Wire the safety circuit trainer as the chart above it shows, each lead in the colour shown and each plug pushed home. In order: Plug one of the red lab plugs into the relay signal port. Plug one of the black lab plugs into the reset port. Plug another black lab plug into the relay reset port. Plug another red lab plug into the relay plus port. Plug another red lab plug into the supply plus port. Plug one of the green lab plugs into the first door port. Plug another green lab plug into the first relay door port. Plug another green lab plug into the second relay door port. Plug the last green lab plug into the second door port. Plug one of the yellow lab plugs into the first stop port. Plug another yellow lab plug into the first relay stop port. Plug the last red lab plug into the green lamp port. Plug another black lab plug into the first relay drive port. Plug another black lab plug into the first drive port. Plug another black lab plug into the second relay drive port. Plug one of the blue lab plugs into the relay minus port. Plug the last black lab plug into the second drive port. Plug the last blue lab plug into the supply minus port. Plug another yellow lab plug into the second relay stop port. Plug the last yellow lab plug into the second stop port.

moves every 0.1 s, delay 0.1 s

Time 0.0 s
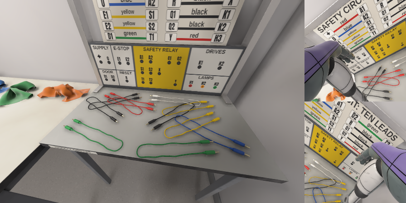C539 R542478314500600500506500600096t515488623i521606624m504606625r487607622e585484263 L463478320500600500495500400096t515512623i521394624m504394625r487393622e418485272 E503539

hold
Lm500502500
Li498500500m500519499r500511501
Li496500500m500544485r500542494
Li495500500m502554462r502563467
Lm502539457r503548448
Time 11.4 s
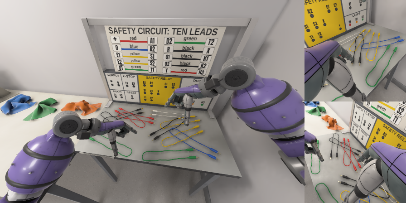C539 R524576317472594478448505586072t515488623i515606624m506543574r490540566e598570269 L473605304540588474445500416072t515512623i515394624m506456575r490460566e411600239 E503539

R507529487499499506500e496534469
R509528487499501506500e496531467
R510527487499502505500e497527467
R511526487499502503500e497523468
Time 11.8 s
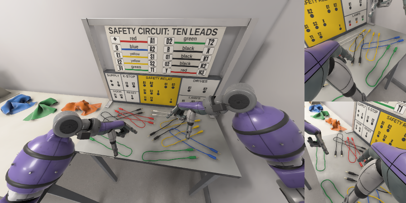C539 R527590311463590477448500586072t515488623i515606624m506543574r490540566e596588252 L473605304540588474445500416072t515512623i515394624m506456575r490460566e411600239 E503539

R511524487499502502500e497519468
R511521487500502502500e497516470
R511519488500503501500e498513472
R510517488499503500500e498510475
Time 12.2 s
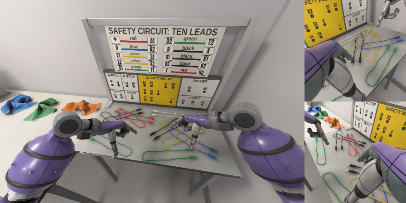C539 R532599305459589478452499588072t515488623i515606624m506543574r490540566e595595239 L473605304540588474445500416072t515512623i515394624m506456575r490460566e411600239 E503539

R509514489499502500500e498507478
R508512492e499505482
R507510493500501500500e499504486
R505506495500502500500
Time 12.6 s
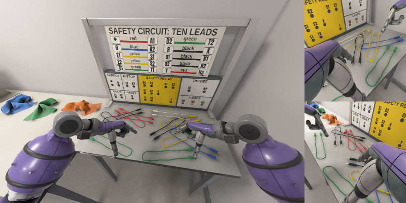C539 R535605301458588479454500589072t515488623i515606624m506543574r490540566e594598231 L473605304540588474445500416072t515512623i515394624m506456575r490460566e411600239 E503539

R502503497
hold
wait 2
E498507
E493526
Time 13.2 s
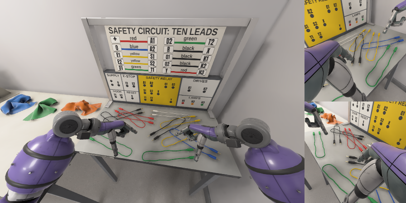C540 R536605300458588479455500589072t515488623i515606624m506543574r490540566e595598229 L473605304540588474445500416072t515512623i515394624m506456575r490460566e411600239 E503540

E488545
E487552
E490539
hold
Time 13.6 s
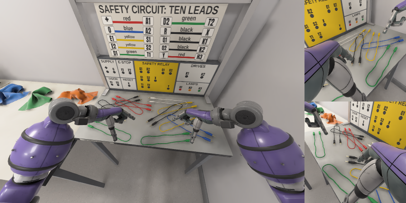C549 R532601303459588477451500587072t515488623i515606624m506543574r490540566e594594235 L469601304541588476449500414072t515512623i515394624m506456575r490460566e410596236 E501549

hold
hold
hold
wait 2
R503500500495506499500t500503501i500498501
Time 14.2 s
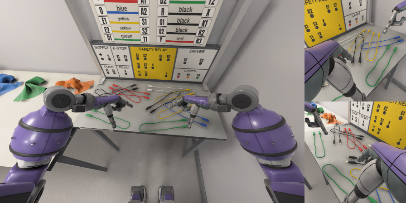C552 R531600304459588477450500586072t515488623i515606624m506543574r490540566e594593237 L468600304541588477450500413072t515512623i515394624m506456575r490460566e410595236 E500552

R506501500491513499500t500508502i500492502
R508500500487520499500t500511501i500488501
R510501499483524499500t500512500i500489500
R511500500482526501500t500509497i500493497
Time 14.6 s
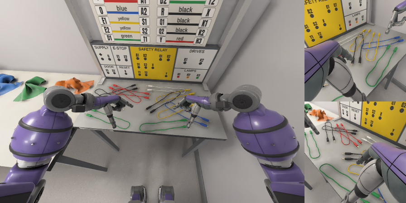C552 R534600304455585473470514594056t515498625i515594626m506543574r490540566e594593237 L468600304541588477450500413072t515512623i515394624m506456575r490460566e410595236 E500552

R512500500482527503500t500509492i500492489e494504499
R513501499482528504500t500511485i500488483
R513501499483527506500t501510486i501490486
R514501499484527507500t501511490i501490493
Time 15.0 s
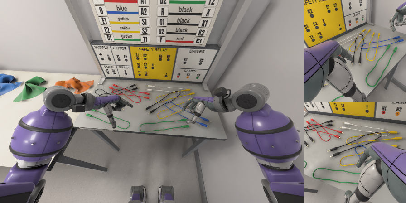C552 R538600304441576472503537593037t516510616i515581615m506543574r490540566e593594236 L468600304541588477450500413072t515512623i515394624m506456575r490460566e410595236 E500552

R514501499484527508500t501511496i501490499e505498489
R514502499485527510500t501507498i501495499e506498486
R515502499486528511500t501505500i501495500
R514502498488528512500t499500500i501498499
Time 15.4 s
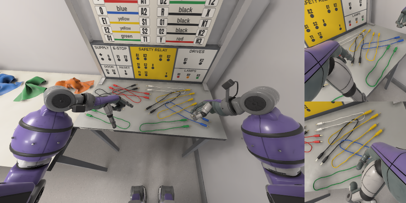C552 R544600304423562484532559574018t517523607i517569608m506543574r490540566e593594231 L468600304541588477450500413072t515512623i515394624m506456575r490460566e410595236 E500552

R513502498489528512500t499503498i501492497m500500498r500500498e494504480
R513503498489528513500t500501500i500498500m500500501r500501500e497502478
R513503499491528514500t501503500m500500501r500500501e491505478
R511504499492529515500t501506499i501495499m500501500r500500499
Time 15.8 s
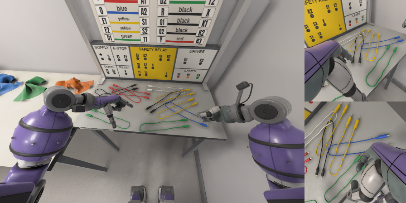C552 R550600305411543514545580541013t517526606i518564607m506543574r490541565e589597220 L468600304541588477450500413072t515512623i515394624m506456575r490460566e410595236 E500552

R510505499493528514500t501501500i500501500m500501500r500499500
R510507499494528515500
R509509499496527515500t500498501m500500501r500500501
R508514499497522512500
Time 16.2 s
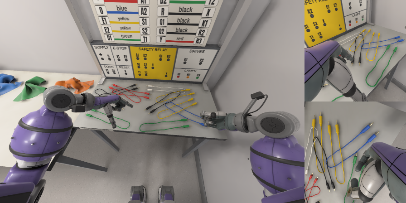C552 R555602305416526548537592515011t518528606i518565607m506544574r490540566e577602210 L468600304541588477450500413072t515512623i515394624m506456575r490460566e410595236 E500552

R506517499499515508500
R504513500499508504500
R501505500500503501500
hold
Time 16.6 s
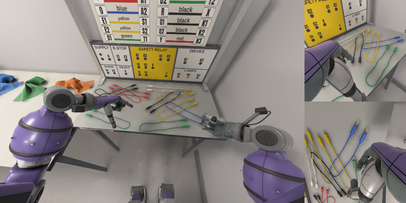C552 R557607306425518563529595507012t518528607i518566607m506544574r490540566e570603206 L468600304541588477450500413072t515512623i515394624m506456575r490460566e410595236 E500552

hold
B501500500
B508498498
B520495495
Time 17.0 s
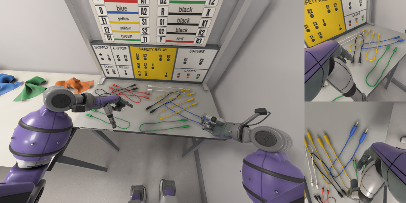C552 R557607306425518564529595507012t518528607i518566607m506544574r490540566e570603206 L468600304541588477450500413072t515512623i515394624m506456575r490460566e410595237 E500552

B534492491
B547489489
B555487487
B558486486
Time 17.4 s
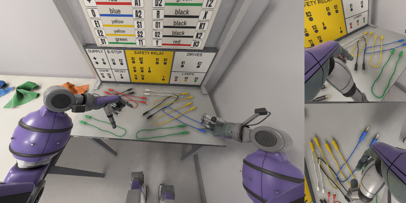C552 R557607306425518564529595507012t518528607i518566607m506544574r490540566e570603208 L468600304541588477450500413072t515512623i515394624m506456575r490460566e411595240 E500552

B557486485
B552488487
B541490490
B529493493
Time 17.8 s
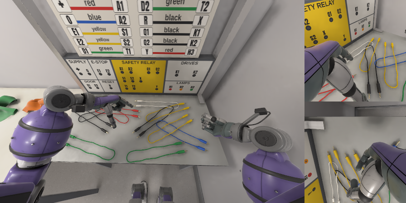C552 R557607306425518563529595507012t518528607i518566607m506544574r490540566e569603205 L468600304541588476450500413072t515512623i515394624m506456575r490460566e410595235 E500552

B515497496
hold
hold
hold
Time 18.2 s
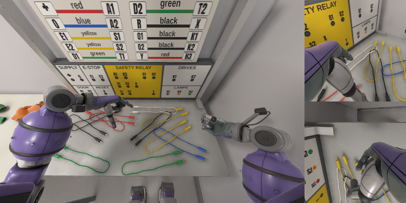C552 R557607306425518563529595507012t518528607i518566607m506544574r490540566e570603205 L468600304541588476450500413072t515512623i515394624m506456575r490460566e410595235 E500552

hold
hold
hold
hold
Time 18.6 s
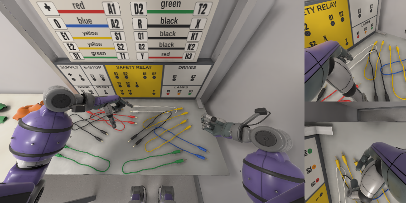C552 R557607306425518563529595507012t518528607i518566607m506544574r490540566e570603205 L468600304541588477450500413072t515512623i515394624m506456575r490460566e410595235 E500552

L498509505500496499500t500497501i500503501
L496520513499492499500t500491502i500508502
L494531520499489498500t500489501i500511501
L492538525499487498500t500489500i500513499
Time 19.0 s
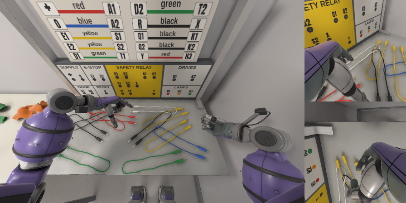C552 R557607306425518563529595507012t518528607i518566607m506544574r490540566e570603205 L467604307543588478455500411066t515509624i515398625m506456575r490460566e411596234 E500552

L491543527499485498500t500491497i500511493
L492542526500485498500t500491492i500512486
L493536522500487498500t501488484i501511485
L495527516500489499500t500490485i501510490
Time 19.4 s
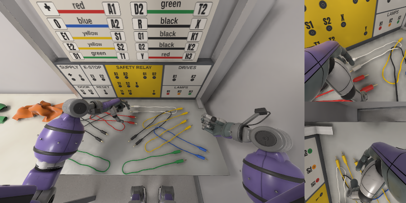C552 R557607306425518563529595507012t518528607i518566607m506544574r490540566e570603205 L464623319551585487476500403039t516492619i515419614m506456575r490460566e419601231 E500552

L497514509t500490490i501510496
L499505503501498500500t501489496i501506499
Lt502489499i501505500
Lt501495500i500501500
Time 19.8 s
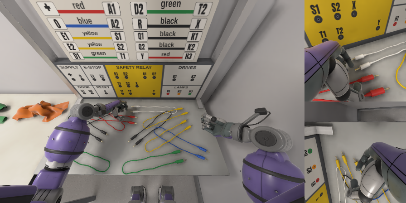C552 R557607306425518563529595507012t518528607i518566607m506544574r490540566e570603205 L463629323552585491484500401022t516479606i517430608m506456575r490460566e421601231 E500552

Lt500500499i501505498m500500498r500500499
Lt499505500i500503500m500500499r500499500
Lt500499500r500500501
Lt500497501m500500501r500500501
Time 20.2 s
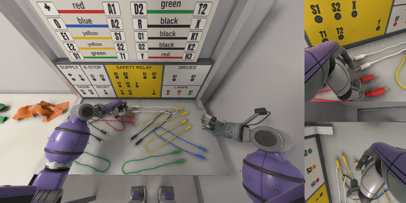C552 R557607306425518563529595507012t518528607i518566607m506544574r490540566e570603205 L463629323552585492484500401016t517477606i518434607m506456573r490460566e421602231 E500552

Lt500496500
Lt501498501i500500501
L500499500499500500500t501506509i499493509
L502498498498500501500t500518516i498481516
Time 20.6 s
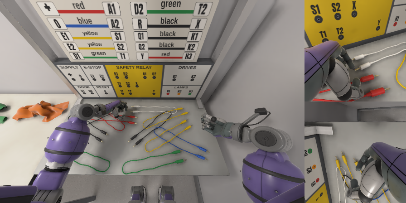C552 R557607306425518563529595507012t518528607i518566607m506544574r490540566e570603205 L463629323552585492484500401013t517473607i517434608m506456574r490460566e421602231 E500552

L505496496497501503500t499523515i498478514
L507495494495501505500t498516507
L508495492494501505500t499507502i500494501
L509495492494501505500t498503500i500498500
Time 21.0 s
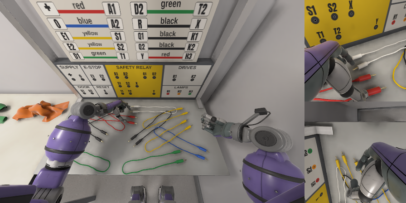C552 R557607306425518563529595507012t518528607i518566607m506544574r490540566e570603205 L465627321548587486483493402047t516496624i515410625m506456574r490460566e421601233 E500552

L508495493495501506500
L507495494495501505500
L504497496497501503500
hold
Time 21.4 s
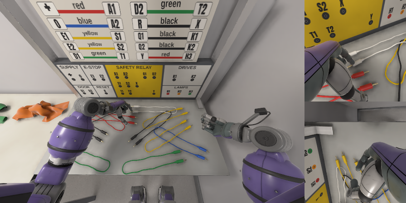C552 R557607306425518563529595507012t518528607i518566607m506544574r490540566e570603205 L468625317541589479483485403050t515498624i515408625m506456574r490460566e421601236 E500552

hold
L500505500
L500509500
L500511500
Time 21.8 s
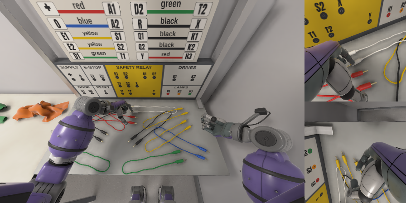C552 R557607306425518563529595507012t518528607i518566607m506544574r490540566e570603205 L468626317541589479483485403050t515498624i515408625m506456574r490460566e421601236 E500552

L500511500
L501511501e506503498
L501510502
L501506506
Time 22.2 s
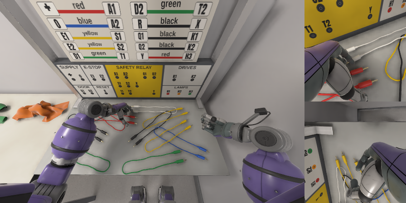C552 R557607306425518563529595507012t518528607i518566607m506544574r490540566e570603205 L468631318541589479482485403050t515498624i515408625m506456574r490460566e423602235 E500552

L501501509
L501495508
L501492503
L501489501
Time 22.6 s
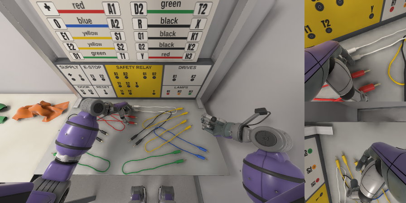C552 R557607306425518563529595507012t518528607i518566607m506544574r490540566e570603205 L469631320541589479482485403050t515498624i515408625m506456574r490460566e424602237 E500552

L500488500
L500489500
L500492500
L500496500499500500500
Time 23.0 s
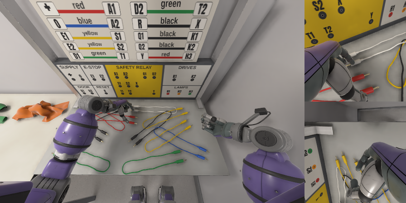C552 R557607306425518563529595507012t518528607i518566607m506544574r490540566e570603205 L469626320541589479482485403050t515498624i515408625m506456574r490460566e423601239 E500552

hold
hold
hold
hold
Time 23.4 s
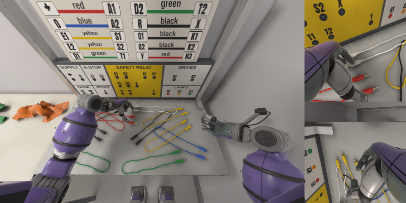C552 R557607306425518563529595507012t518528607i518566607m506544574r490540566e570603205 L469625320541589478483484403050t515498624i515408625m506456574r490460566e423601239 E500552

L499500500t500497497i500506493
L498501501501500499500t501491491i501511485
L497502501502500498500t501488484i501512484
L496502501503500497500t501490486i501510490
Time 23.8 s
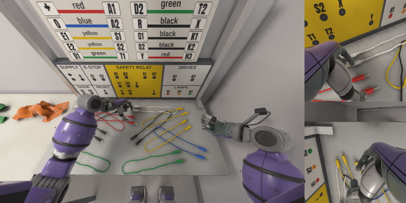C552 R557607306425518563529595507012t518528607i518566607m506544574r490540566e570603205 L468625321541589479482485403041t515493621i515417618m506456574r490460566e423601239 E500552

L495502501503499497500t500490491i501510496
L494503502503499497500t501490497i501506499
L495503502503500497500t501490499i501505500
L495503502504500497500t501493500i501505500
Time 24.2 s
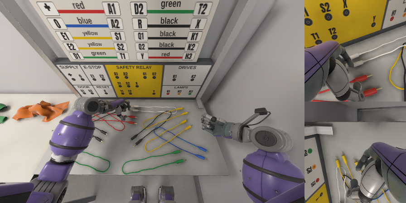C552 R557607306425518563529595507012t518528607i518566607m506544574r490540566e570603205 L467626321545588483483490402021t516479606i517429608m506456574r490460566e422601236 E500552

L495502502504500497500t499504500i500502500
L495503502503500497500t500497498i501509497m500500498r500500498
L495503501503500497500t501500500i500501500m500501500r500500499
L496503501503499497500t501498500m500500501r500500501
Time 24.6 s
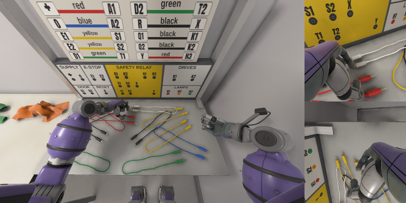C552 R557607306425518563529595507012t518528607i518566607m506544574r490540566e570603205 L465627323549586487482496402014t517475606i518435607m506456574r490460566e422601234 E500552

L497502501502499498500t500498500i500501500m500500501r500500501
L498501501501500499500t500492497i501509496m500500497r500500497
L499501501501500499500t500499500i500499500m500499500r501500500
Lt500502501i499496502m500500501r500500501
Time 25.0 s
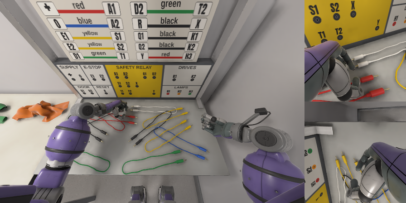C552 R557607306425518563529595507012t518528607i518566607m506544574r490540566e570603205 L463628323552585490482500402005t517468605i519440605m506457572r490460564e421602232 E500552

hold
hold
Lt500503500i500497500
L501499500t499508501i499492500
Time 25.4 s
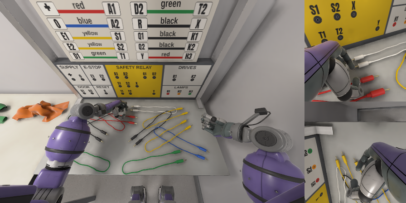C552 R557607306425518563529595507012t518528607i518566607m506544574r490540566e570603205 L463628323552585491483500402011t517472606i517435608m506457574r490460566e421602232 E500552

L502498501502500501500t498511502i498487501
L503498502503500501500t497515509i498484509
L505497502504500502500t498515514i498483517
L506496503505500502500t500514514i500490513
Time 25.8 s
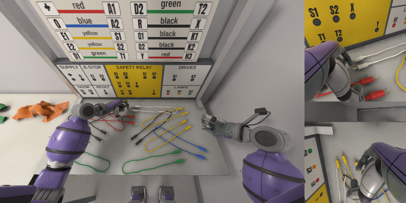C552 R557607306425518563529595507012t518528607i518566607m506544574r490540566e570603205 L464628324551586494483504402039t515489616i515414619m506457574r490460566e422602231 E500552

L507496503505500502500i501497506
L506496503505500502500t502504503i501498501
L507496503505500502500t500501501i500498501
L507496503505500502500
